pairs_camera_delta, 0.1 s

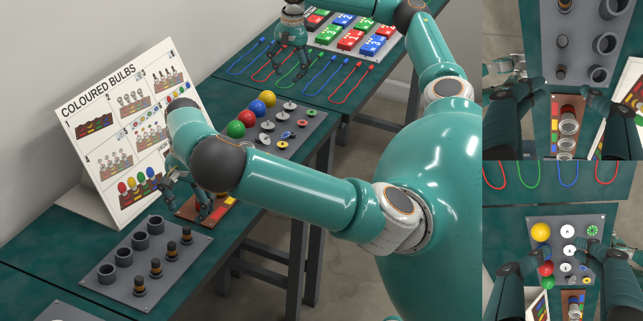R 126 -235 2143, -3 82 57, 89 29 -36, 34, tips 0 -26 145, 12 25 147, -12 25 147. L -116 105 1705, -1 82 57, -88 -27 38, 53, tips 0 36 146, 12 -34 147, -12 -34 147. Base. Camera 1143, 2 -82 -57

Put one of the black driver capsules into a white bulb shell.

R: position x=+0 y=+0 z=+0 grip=+1 thumb thumb_x=+0 thumb_y=+0 thumb_z=+0 index index_x=+0 index_y=+0 index_z=+0 middle middle_x=+0 middle_y=+0 middle_z=+0 | L: position x=-3 y=+14 z=+1 rotation rx=-0.2 ry=+0.0 rz=+0.0 grip=+1 thumb thumb_x=+0 thumb_y=+0 thumb_z=+0 index index_x=+0 index_y=+0 index_z=+0 middle middle_x=+0 middle_y=+0 middle_z=+0
